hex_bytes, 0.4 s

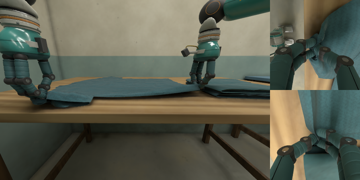R 252 70 347, 1 100 -1, 0 1 100, 0, tips 0 -4 146, 12 10 147, -12 9 146. L -256 71 236, -1 100 -1, 0 1 100, 0, tips 0 5 146, 12 -6 146, -12 -6 146. Base. Head 0 15. Camera 116, 0 26 97, 100 0 0

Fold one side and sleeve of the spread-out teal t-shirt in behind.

8007C77FE80080E800FFF8008008008008008008008008008007C67F88297F280EFFF800800800800800800800800800800800800800800
